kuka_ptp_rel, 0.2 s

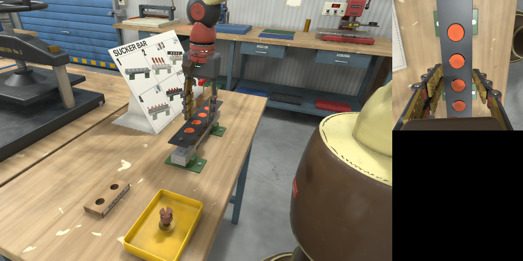R joints 8 3 37 103 0 37 91, 502 -67 111, 0 0 -100, -99 15 -1, 55. Torso joints 256. Camera 368 554 445, 19 -83 -53, -97 -24 2

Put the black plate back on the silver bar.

PTP_REL {A1 0.03, A2 0.38, A3 0.43, A4 0.01, A5 0.00, A6 -0.81, A7 -0.03}
GRIP(41.9)
